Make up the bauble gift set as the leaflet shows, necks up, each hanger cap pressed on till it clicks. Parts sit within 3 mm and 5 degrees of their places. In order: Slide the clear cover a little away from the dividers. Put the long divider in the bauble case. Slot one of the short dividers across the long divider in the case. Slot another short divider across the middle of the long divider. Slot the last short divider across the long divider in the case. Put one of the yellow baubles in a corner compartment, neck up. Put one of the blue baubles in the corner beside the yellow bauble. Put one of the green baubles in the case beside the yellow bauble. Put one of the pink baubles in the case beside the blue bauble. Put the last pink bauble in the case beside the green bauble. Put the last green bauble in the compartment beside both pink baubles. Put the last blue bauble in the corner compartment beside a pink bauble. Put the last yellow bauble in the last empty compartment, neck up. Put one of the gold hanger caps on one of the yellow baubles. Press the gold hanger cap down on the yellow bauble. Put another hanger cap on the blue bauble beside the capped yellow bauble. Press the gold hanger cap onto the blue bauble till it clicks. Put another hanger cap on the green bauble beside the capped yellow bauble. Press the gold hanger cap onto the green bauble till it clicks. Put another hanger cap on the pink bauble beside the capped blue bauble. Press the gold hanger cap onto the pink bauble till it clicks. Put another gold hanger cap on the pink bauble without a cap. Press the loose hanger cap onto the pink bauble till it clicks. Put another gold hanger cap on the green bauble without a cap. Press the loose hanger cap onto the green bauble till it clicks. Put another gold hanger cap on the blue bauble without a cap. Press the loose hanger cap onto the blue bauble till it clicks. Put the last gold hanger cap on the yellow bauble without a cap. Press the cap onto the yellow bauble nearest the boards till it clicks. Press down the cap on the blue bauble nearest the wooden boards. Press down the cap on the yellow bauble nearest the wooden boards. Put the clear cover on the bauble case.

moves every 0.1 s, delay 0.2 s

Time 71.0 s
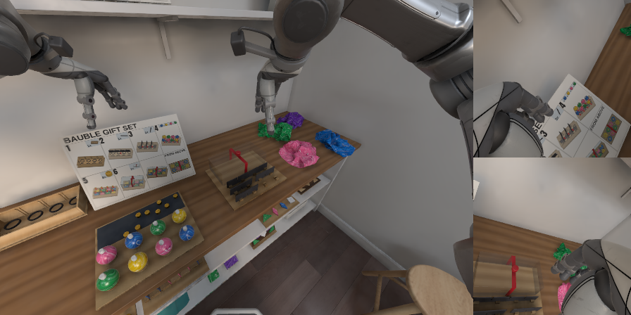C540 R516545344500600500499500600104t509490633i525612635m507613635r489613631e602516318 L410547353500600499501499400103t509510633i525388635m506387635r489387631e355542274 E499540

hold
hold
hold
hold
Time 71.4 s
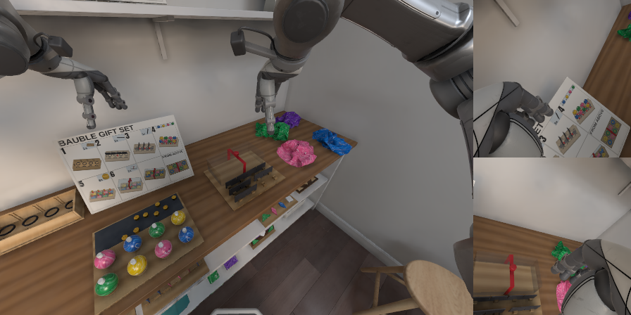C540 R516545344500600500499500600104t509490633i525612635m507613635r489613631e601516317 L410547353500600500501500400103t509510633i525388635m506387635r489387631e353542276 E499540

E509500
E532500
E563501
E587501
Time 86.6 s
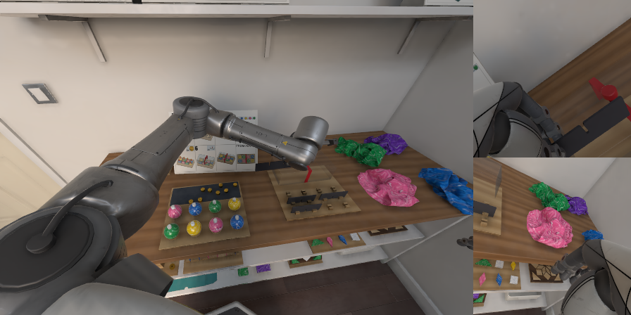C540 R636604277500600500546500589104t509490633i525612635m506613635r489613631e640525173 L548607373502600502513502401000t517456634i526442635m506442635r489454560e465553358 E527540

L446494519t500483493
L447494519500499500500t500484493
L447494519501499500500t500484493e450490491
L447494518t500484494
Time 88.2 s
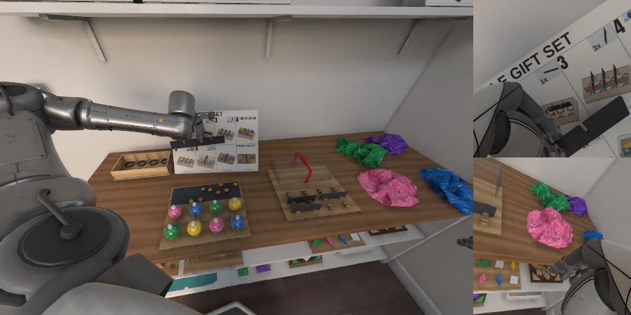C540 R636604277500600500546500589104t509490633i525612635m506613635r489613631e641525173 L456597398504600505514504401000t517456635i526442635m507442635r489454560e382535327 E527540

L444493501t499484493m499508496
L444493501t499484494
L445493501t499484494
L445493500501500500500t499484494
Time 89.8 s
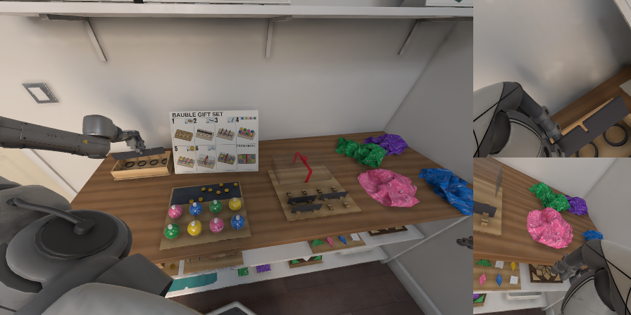C540 R637604277500600500546500589104t509490633i525612635m506613635r489613631e641525173 L383618400505600507514507401000t517456634i526442635m506442635r489454560e367521298 E527540

L501499499t498484494
Lt498484494
Lt498484494
L503499500500501501500t498484494i498508497
L505500499499502502500t498484494
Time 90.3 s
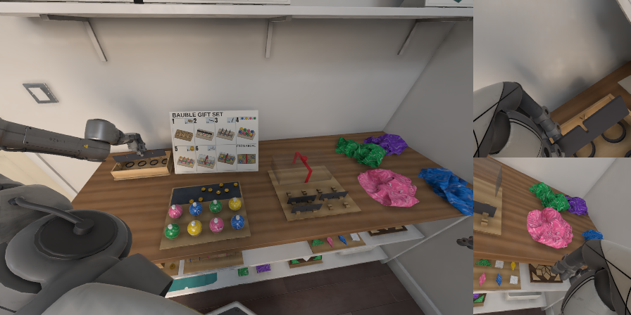C540 R637604277500600500546500589104t509490633i525612635m506613635r489613631e641525174 L383619400505600508514507401000t517456634i526442635m506442635r489454560e367522299 E527540

L504503499t498484494
L502506499t498484494i498509497
L500507499t498484494
L499506498t498484494
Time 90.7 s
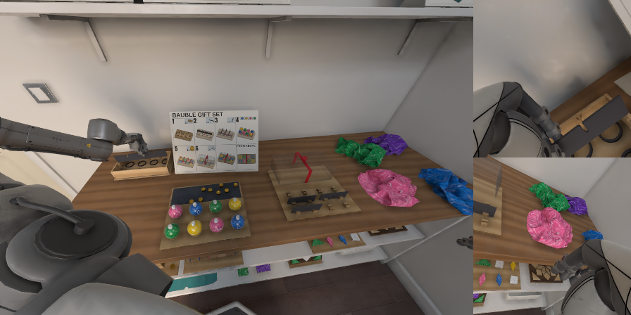C540 R637604277500600500546500589104t509490633i525612635m506613635r489613631e641525174 L385620401503600507513506401000t517456634i525442636m506442635r489454560e367523300 E527540

L499503498t497484493
L498500499t497484493
L499501499500500501500t497484493
L501502499500500502500t497483494m500507497
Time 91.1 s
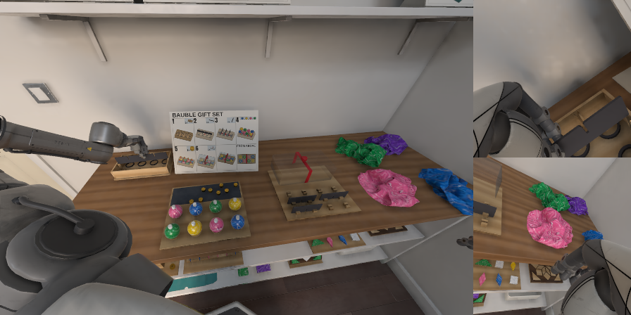C540 R637604277500600500546500589104t509490633i525612635m506613635r489613631e641525174 L385623400503600507513506401000t517456634i525442636m506442635r489454560e368524301 E527540

L502503499499500503500t497483494
L502503499499500503500t497483494
L501503499500500503500t497483494
L502502499t497483494
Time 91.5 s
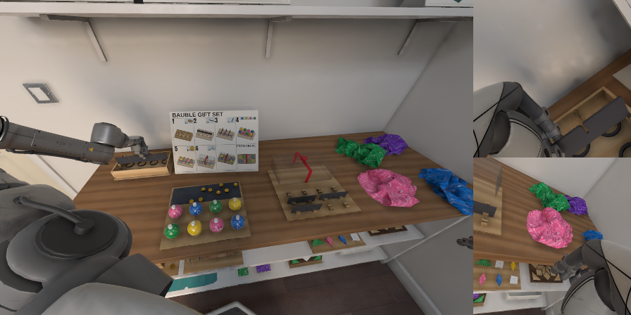C540 R637604277500600500546500589104t509490633i525612635m506613635r489613631e641525174 L385624401501600506512506401000t517457634i525442636m507443635r489454560e368525302 E527540

Lt497483493
Lt497483493
Lt497483493
Lt497484493
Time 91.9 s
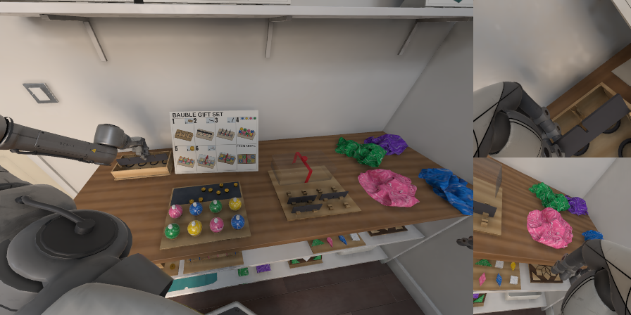C540 R637604277500600500546500589104t509490633i525612635m506613635r489613631e641525174 L385626400498600506512506401000t517456634i525442636m507442635r489454560e368525303 E527540

Lt497484494
Lt497484494
L501499499t497483494
L502499499t497483494i499508497
Lt497483494
Lt497483494
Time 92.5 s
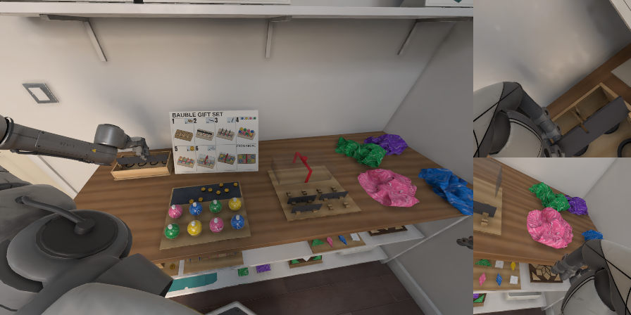C540 R637604277500600500546500589104t509490633i525612635m506613635r489613631e641525174 L385625400498600506512506401000t517457634i525442636m507443635r489454560e368525303 E527540

Lt497483494i498507497
Lt497483493
L500500498t497483493
L500502498t497483493
L500506499t497484494i498508497
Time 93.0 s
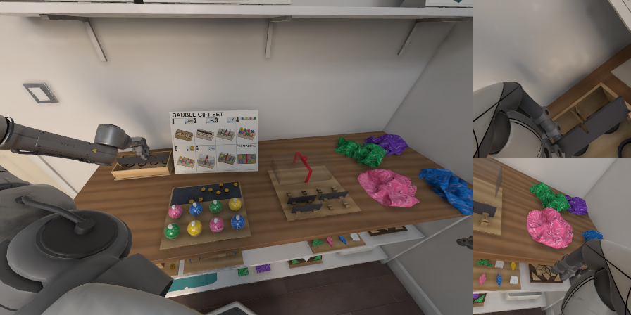C540 R637604277500600500546500589104t509490633i525612635m506613635r489613631e641525174 L385625400498600506512506401000t517457634i526442636m507443635r489454560e368525303 E527540

L500512499t496484494m499507496
L501516499t496484494
L501517499t496484494
L500512499t496484494
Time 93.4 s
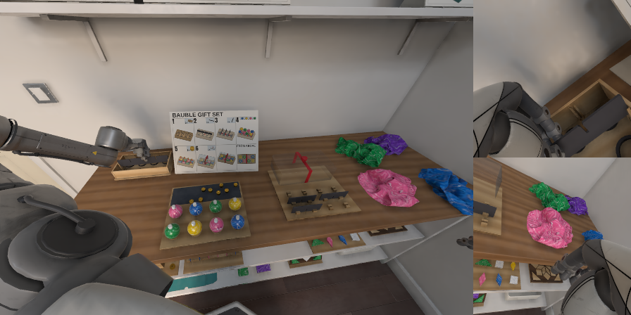C540 R637604277500600500546500589104t509490633i525612635m506613635r489613631e641525174 L385629400498600506512506401000t517457634i526442636m507443635r489454560e368527305 E527540

L500505498t496484494
Lt496484494
L500500499t496484494
Lt496484494
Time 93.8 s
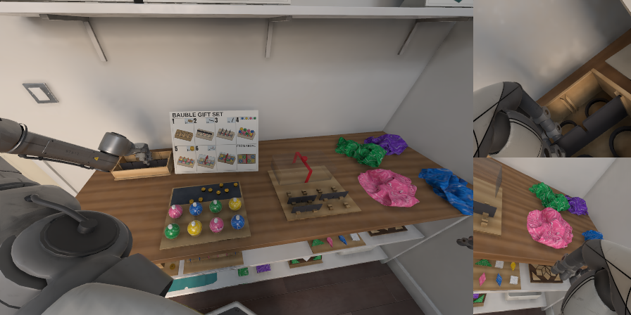C540 R637604277500600500546500589104t509490633i525612635m506613635r489613631e641525174 L385634400498600506512506401000t517457634i526442635m507443635r489454560e369529307 E527540

Lt498492497i499504498m500503498
Lt500499500i500499500m500500501
Lt500501500m500499500
Li500499500
Lt500501500i500499500m500499499
Li500499500m500499500
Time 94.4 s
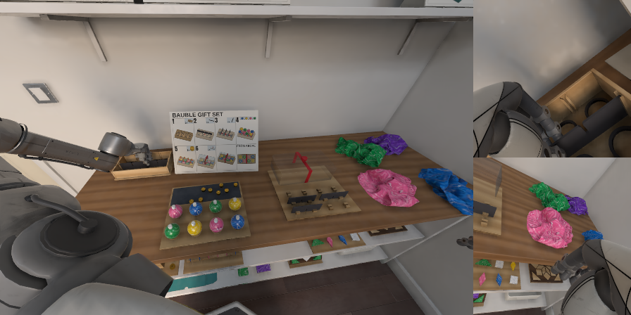C540 R637604277500600500546500589104t509490633i525612635m506613635r489613631e641525174 L385634400498600506512506401001t517458635i526441636m507441636r489454560e369529307 E527540

Lt499505500i500495500m500495500r500500501
Lt499507499i500494500m500493500r500502505
Lt499506500r500503507
Lr500503507
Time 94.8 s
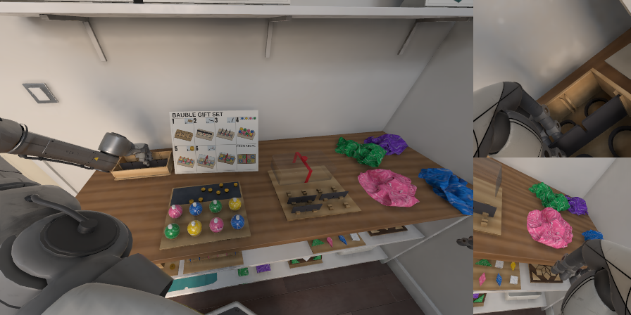C540 R637604277500600500546500589104t509490633i525612635m506613635r489613631e641525174 L385634400498600506512506401006t517461635i526438635m507438635r489454560e369529307 E527540

Lr500501506
Lr500500504
L500494499t500499500
L500485499
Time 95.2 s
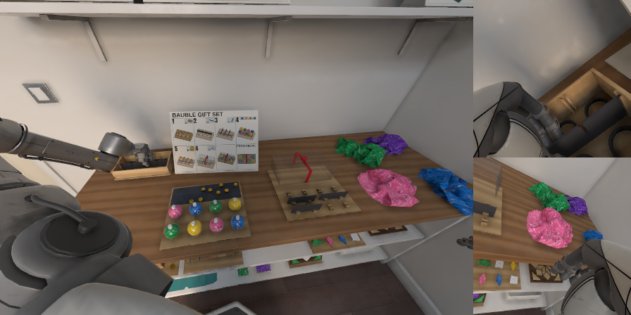C540 R637604277500600500546500589104t509490633i525612635m506613635r489613631e641525174 L385634400498600506512506401015t516466635i526434636m507434635r489457569e369529307 E527540

L500475499t500500499i499499500r500500501
L501466499
L505457499t500501500
L513451498
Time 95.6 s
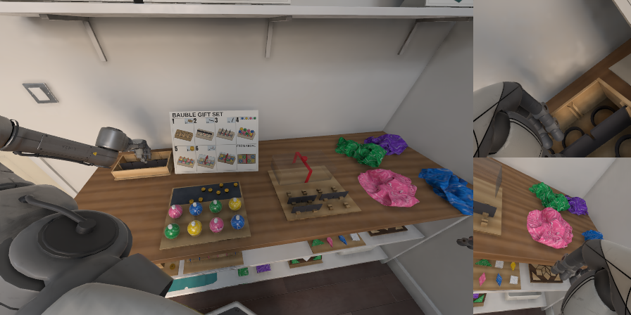C540 R637604277500600500546500589104t509490633i525612635m506613635r489613631e641525173 L385627400498600506512506401015t516465634i526434636m507434635r489457571e368526305 E527540

L525454496499500500500
L538464494
L548478494499500500500
L554490494
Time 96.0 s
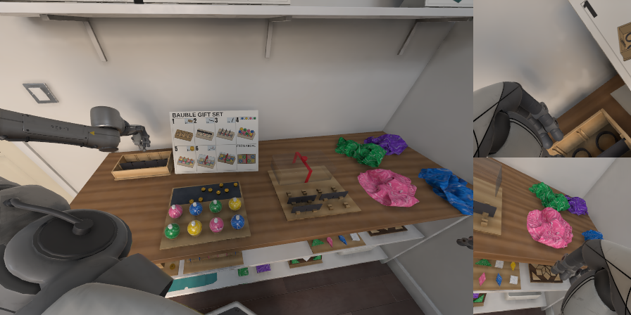C540 R637604277500600500546500589104t509490633i525612635m506613635r489613631e641525174 L393608400499600506512506401016t516466634i525433636m507433635r489457571e367520297 E527540

L556498495
L556501494499500499500
L556502493
L556503493
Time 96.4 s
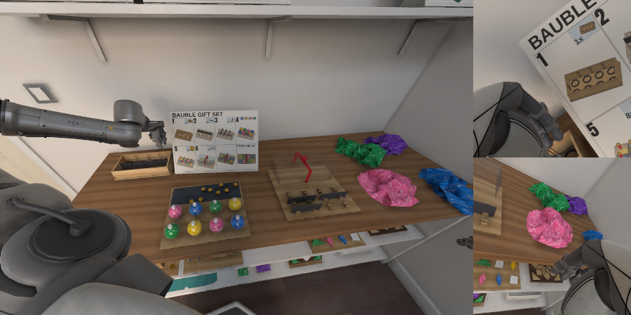C540 R636604277500600500546500589104t509490633i525612635m506613635r489613631e641525174 L416604397499600505513505401016t516466634i525433636m507433635r489457571e369521302 E527540

L556503493e518516536
L556502494499500500500
L556501494
L556504492
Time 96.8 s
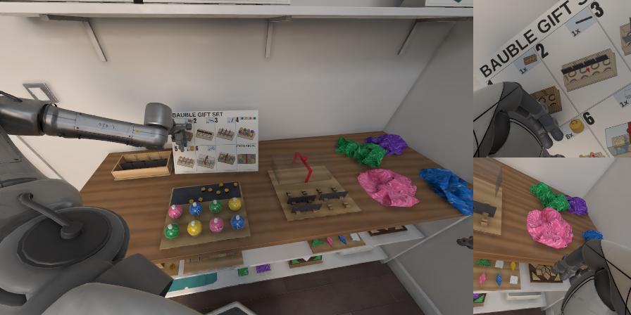C540 R636604277500600500546500589104t509490633i525612635m506613635r489613631e641525174 L441605395499600504513504401016t516466634i525433636m507433635r489457571e373528315 E527540

L556503491
L555502489
L555502487499500499500e537515535
L554502485e541512533
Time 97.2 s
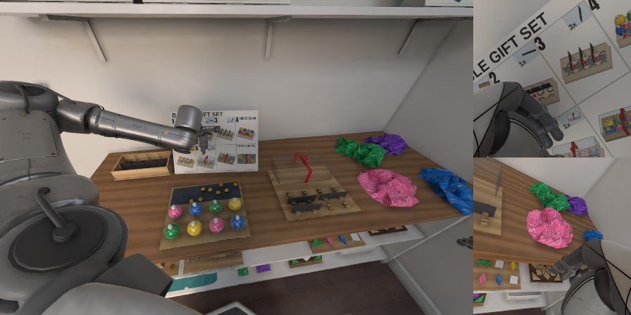C540 R636604277500600500546500589104t509490633i525612635m506613635r489613631e641525173 L465607392499600504513504401016t516466634i525433636m507433635r489457571e385535331 E527540

L553502482e544512531
L552502480e545513528
L551502478e548511526
L550502476499500500500
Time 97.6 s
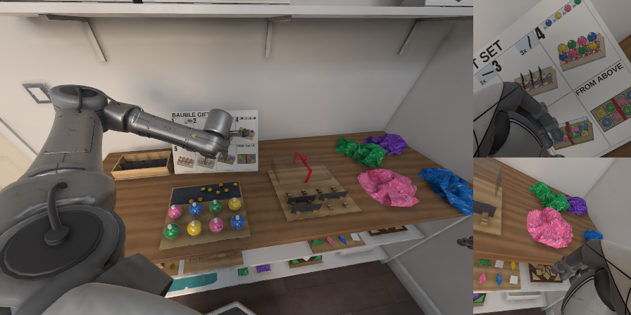C540 R636604277500600500546500589104t509490633i525612635m506613635r489613631e640525173 L488608385500600503513503401016t516466634i525433636m507433635r489457571e401541345 E527540

L551502476
L551503476
L550502476e556508513
L550502476e556506510
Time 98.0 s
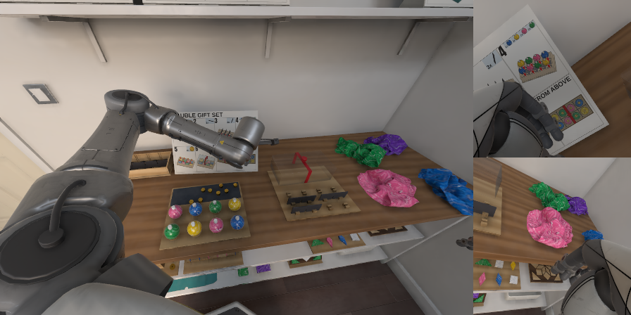C540 R636605277500600500545500589104t509490633i525612635m506613635r489613631e640525173 L511610375500600502513502401016t516466634i525433636m507433635r489457571e423547355 E527540

L550502475499500499500e556505506
L550501475e557494502
L549501476e557492498
L549502476e557489494
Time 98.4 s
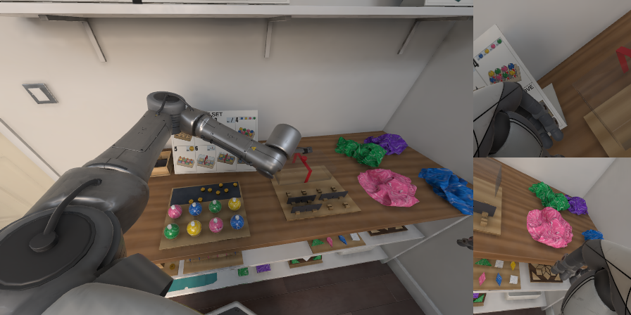C540 R636605277500600500546500589104t509490633i525612635m506613635r489613631e640525173 L533611365500600501513501401016t516466634i525433636m507433635r489457571e447550359 E527540

L549503476499500500500e557489490
L549504477e555496487
L545513478e549510486
L539522481e543520485
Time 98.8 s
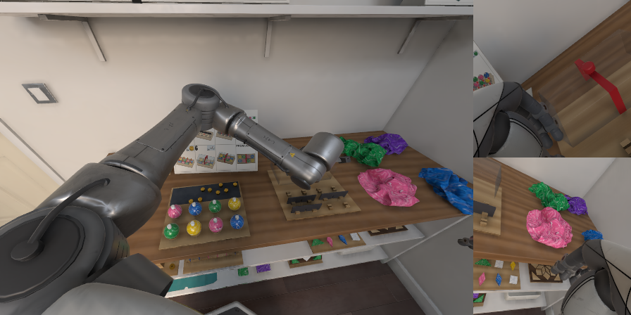C540 R636604277500600500546500589104t509490633i525612635m506613635r489613631e640525173 L555612355499600501514501401016t516466634i525433636m507433635r489457571e472544357 E527540

L528527486500500498500e531523488
L513525493e516519493
L502517498
L499507499
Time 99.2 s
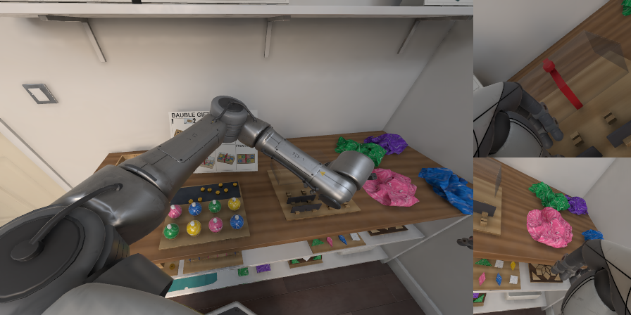C540 R636604277500600500546500589104t509490633i525612635m506613635r489613631e639525173 L570623347500600500514500401016t516466634i525433636m507433635r489457571e492552350 E527540

hold
hold
L498499500
L498502500
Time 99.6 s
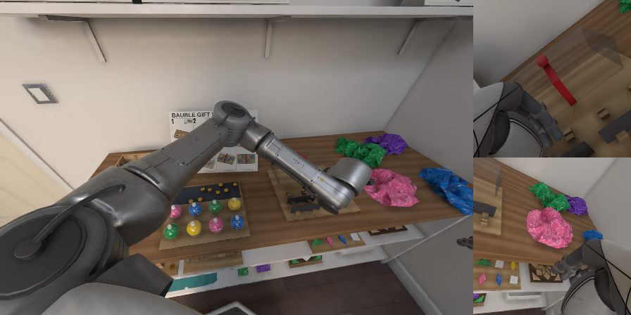C540 R636604277500600500545500589104t509490633i525612635m506613635r489613631e640525173 L571625347500600500514500401016t516466634i525433636m507433635r489457571e492554350 E527540

L497506500499500500500
L497510499
L497512500
L498513499t501496500i500504500m500503500
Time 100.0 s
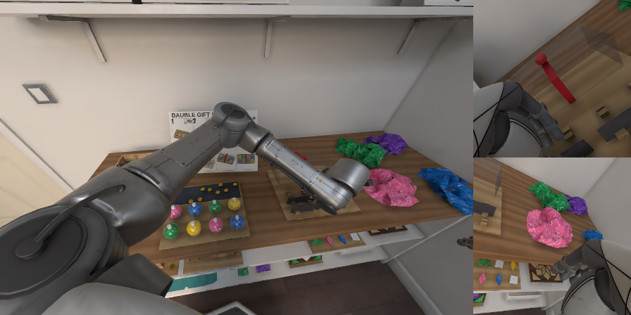C540 R636604277500600500546500589104t509490633i525612635m506613635r489613631e640525173 L571627347500600500514500401016t516466634i525433636m507433635r489457571e492555350 E527540

L499511499t501495500i500505500m500504500
L499508499t501495500i500506500m500504500
Lt501495500i500506500m500505500
L498500500t501496500i500506500m500504500
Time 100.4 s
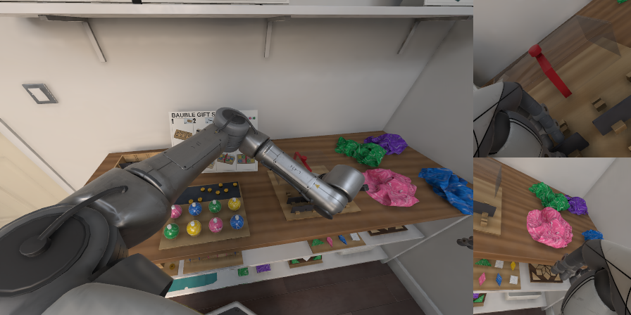C540 R636604277500600500546500589104t509490633i525612635m506613635r489613631e640525173 L570632347500600500514499401009t516462634i525437636m507436635r489457571e492558350 E527540

Lt501496500i500506499m500505500
Lt501496500m500505500
Lt500499499i500502499m500500499
Lt501492497i499504498m500501498r500500499
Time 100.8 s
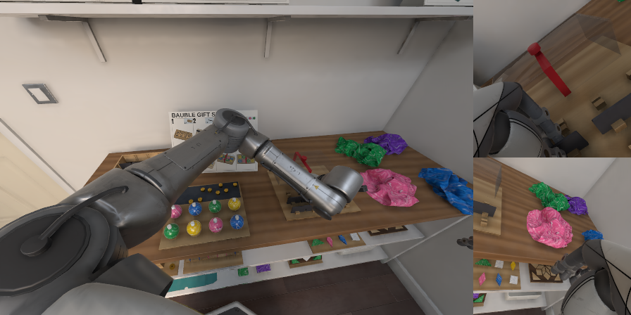C540 R636604277500600500546500589104t509490633i525612635m506613635r489613631e640525173 L570633347500600500514499401001t517459635i526443636m507442635r489457571e492559350 E527540

Lt502485494i498507497m500504497r500500497
Lt502482494i498509497m499507497
L498499500t502484494r500500497
Lt501484494i498510496r500500497
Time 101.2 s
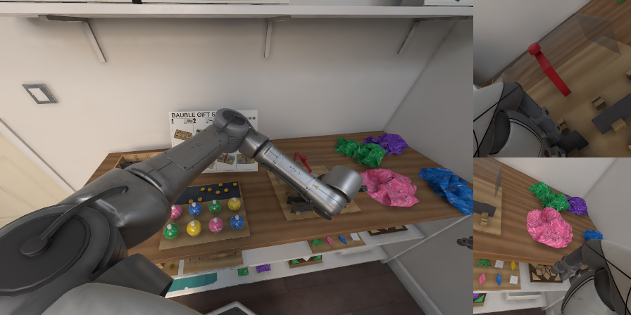C540 R636604277500600500546500589104t509490633i525612635m506613635r489613631e640525173 L570633347500600500514499401000t517457634i526443635m507442634r489457569e492559350 E527540

Lt501485494m500506497r500500497
Lt501484494r500500497
Lt501484494r500499497
L498498499t501484494r500499497
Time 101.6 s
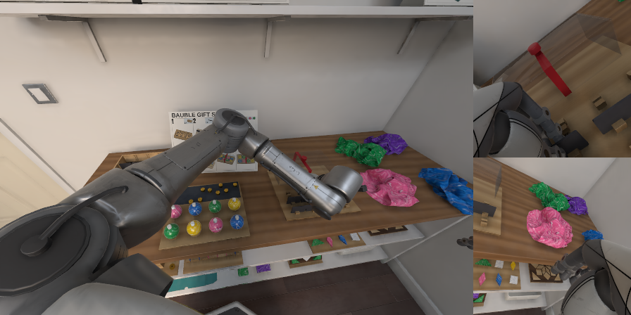C540 R636604277500600500546500589104t509490633i525612635m506613635r489613631e640525173 L570633347500600500514499401000t517457634i526443635m507443634r489457565e492559350 E527540

L498492499t501484494r500499497
L498483500500501500500t501484494e500488501
L497473500500503500500t501484494r500499498e496481503
L494466502500506500500t501484494e491476506
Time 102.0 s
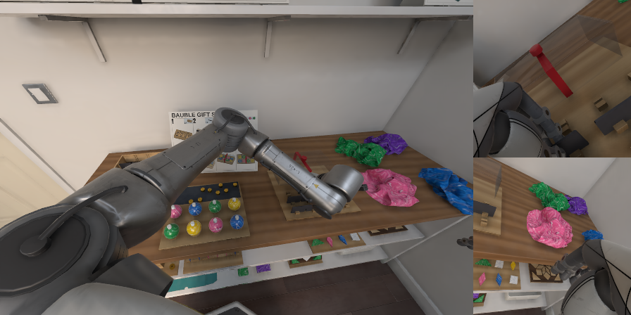C540 R636605277500600500546500589104t509490633i525612635m506613635r489613631e640525173 L570630347500600500513500401000t517457634i526443635m507442634r489455562e491557350 E527540

L482462506500509499500t501484494r500498499
L469461511500511499500t501484494
L457469516500512499500t501484494
L450479519500511499500t501484494e438482513
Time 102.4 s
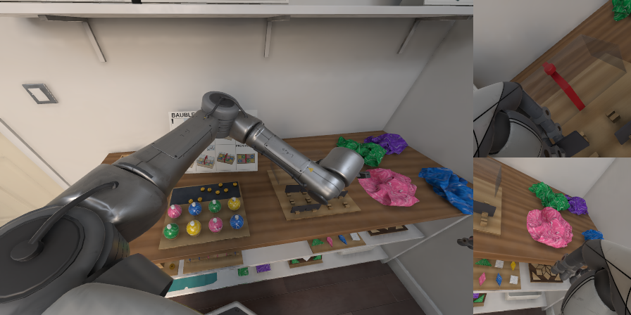C540 R636604277500600500546500589104t509490633i525612635m506613635r489613631e639525173 L564616349501600500503500400000t517457634i526444635m507442634r489454560e485548353 E527540

L447487520500510499500t502484494
L447492520500510500500t502484494
L447494520499510500500t502484494
L446494520499509499500t502484494e431492493
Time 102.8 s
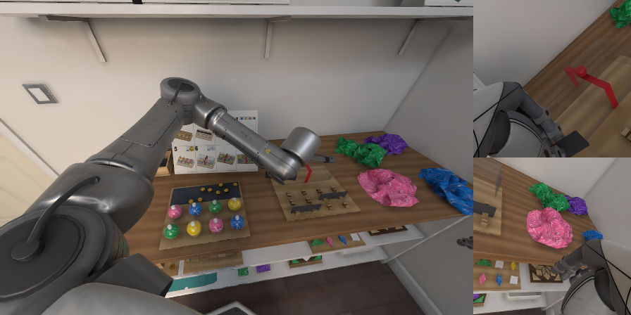C540 R636604277500600500545500589104t509490633i525612635m506613635r489613631e640525173 L544608357503600500487501401000t517457634i526444635m507442634r489453560e459541359 E527540

L446494519500509499500t502484494e430491488
L446494519500510499500t502484494e434492481
L446494520500510499500t502484494e433493476
L446493520500509499500t502484494e438491471
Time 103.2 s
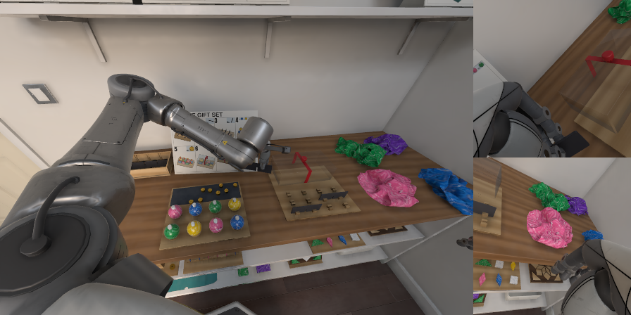C540 R636605277500600500545500589104t509490633i525612635m506613635r489613631e640525173 L522606366504600499472501404000t517457634i526444635m507442634r489453560e429538356 E527540

L446493520500509499500t502484494e443488467
L447494520499510499500t502484494
L447494520500509499500t502484494
L446494520500509499500t502484494
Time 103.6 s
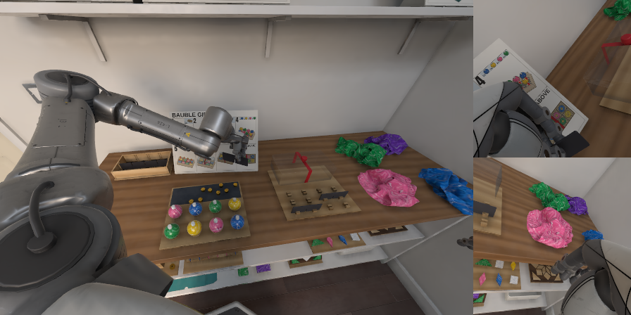C540 R636604277500600500546500589104t509490633i525612635m506613635r489613631e640525173 L499603375505600499458501409000t517457634i526444635m507442634r489453560e401533343 E527540

L446493518500509499500t502484494
L446493516500510499500t502484494
L446493514500510499500t502484494
L445493512500509499500t502484494
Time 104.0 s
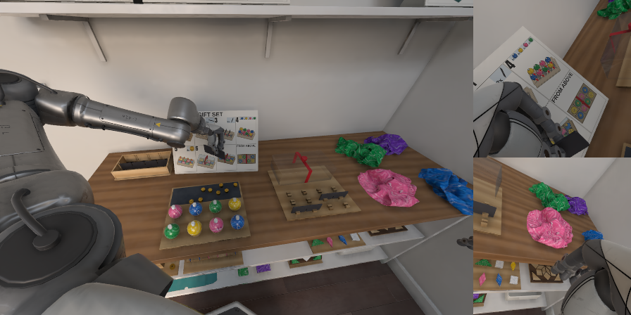C540 R636604277500600500546500589104t509490633i525612635m506613635r489613631e641525173 L476601383506600498446501416000t517457634i526444635m507442634r489453560e383528327 E527540

L444493510500509500500t502484494
L443493508500510500500t502484494
L444493505500510500500t502484494
L444493503500510500500t502484494
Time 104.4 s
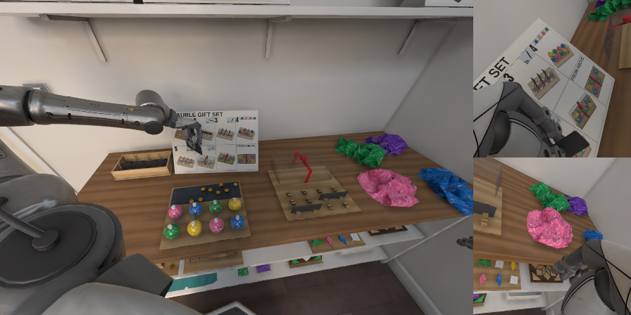C540 R636604277500600500546500589104t509490633i525612635m506613635r489613631e641525173 L449598389508600497433503426000t517457634i526444635m507442634r489453560e371523309 E527540

L444493502500510500500t502484494
L444493502499510500500t502484494
L444493502499510501500t502484494
L445493502499510500500
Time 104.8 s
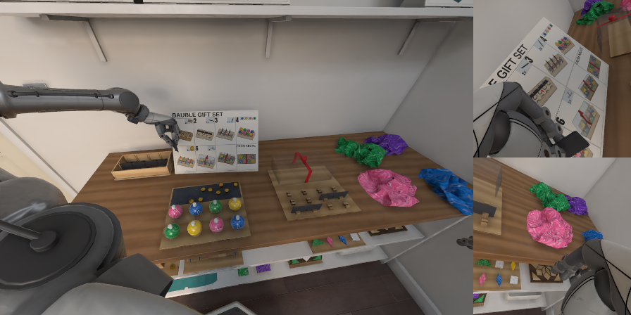C540 R636604277500600500546500589104t509490633i525612635m506613635r489613631e641525174 L428596390509600497424505435000t517457634i526444635m507442634r489453560e368522301 E527540

L444493502499510500500
L444494502499511500500
L444494502499511500500
L444495502498510500500
